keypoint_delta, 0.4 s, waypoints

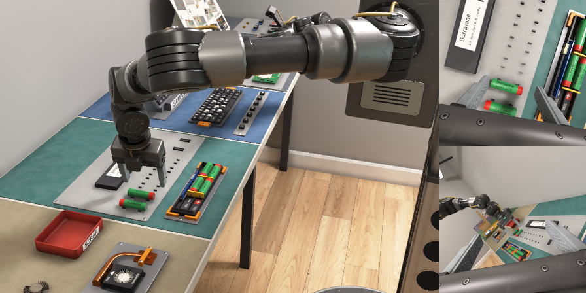R 83 490 1451, -78 7 -62, -55 39 74, 110. L -166 695 1119, 7 95 31, 98 0 -21, 79. Camera 745, 1 48 88, 100 -2 0

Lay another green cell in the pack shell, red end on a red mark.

R500499500 L489512500505500492509500508
